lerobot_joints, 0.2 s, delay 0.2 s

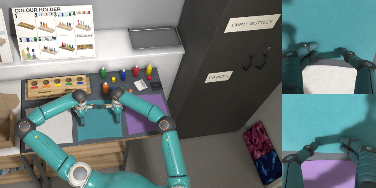R joints 147 15 -99 56 121 -81 45, 531 150 19, 0 1 -100, 93 38 0, 50, tips 0 -34 146, 12 33 146, -12 33 146. L joints 133 99 -92 115 -75 87 -115, 468 333 18, -1 0 -100, -93 -37 1, 50, tips 0 34 146, 12 -32 147, -12 -32 147. Torso joints 270. Base. Camera -301 22 1526, 56 1 -83, 17 -98 11
{"right_j1.pos": 146.9, "right_j2.pos": 15.1, "right_j3.pos": -99.5, "right_j4.pos": 56.2, "right_j5.pos": 121.1, "right_j6.pos": -81.5, "right_j7.pos": 44.6, "right_grip.pos": 39, "right_thumb_x.pos": 0.0, "right_thumb_y.pos": -34.0, "right_thumb_z.pos": 145.6, "right_index_x.pos": 11.5, "right_index_y.pos": 32.7, "right_index_z.pos": 146.5, "right_middle_x.pos": -11.5, "right_middle_y.pos": 32.7, "right_middle_z.pos": 146.5, "left_j1.pos": 133.2, "left_j2.pos": 98.6, "left_j3.pos": -92.0, "left_j4.pos": 115.0, "left_j5.pos": -74.6, "left_j6.pos": 87.0, "left_j7.pos": -114.6, "left_grip.pos": 39, "left_thumb_x.pos": 0.0, "left_thumb_y.pos": 34.2, "left_thumb_z.pos": 145.6, "left_index_x.pos": 11.5, "left_index_y.pos": -32.4, "left_index_z.pos": 147.0, "left_middle_x.pos": -11.5, "left_middle_y.pos": -32.5, "left_middle_z.pos": 146.9, "t1.pos": 270.5, "forward.pos": 0.0, "left.pos": 0.0, "turn_left.pos": 0.0}

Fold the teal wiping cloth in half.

{"right_j1.pos": 147.3, "right_j2.pos": 15.0, "right_j3.pos": -100.9, "right_j4.pos": 56.4, "right_j5.pos": 122.4, "right_j6.pos": -80.5, "right_j7.pos": 44.3, "right_grip.pos": 40, "right_thumb_x.pos": 0.0, "right_thumb_y.pos": -34.4, "right_thumb_z.pos": 145.6, "right_index_x.pos": 11.5, "right_index_y.pos": 33.1, "right_index_z.pos": 147.2, "right_middle_x.pos": -11.5, "right_middle_y.pos": 33.1, "right_middle_z.pos": 147.2, "left_j1.pos": 132.8, "left_j2.pos": 98.6, "left_j3.pos": -92.3, "left_j4.pos": 115.0, "left_j5.pos": -74.8, "left_j6.pos": 86.5, "left_j7.pos": -114.7, "left_grip.pos": 40, "left_thumb_x.pos": 0.0, "left_thumb_y.pos": 34.1, "left_thumb_z.pos": 144.9, "left_index_x.pos": 11.5, "left_index_y.pos": -33.4, "left_index_z.pos": 146.0, "left_middle_x.pos": -11.5, "left_middle_y.pos": -33.2, "left_middle_z.pos": 147.4, "t1.pos": 270.9, "forward.pos": 0.0, "left.pos": 0.0, "turn_left.pos": 0.0}
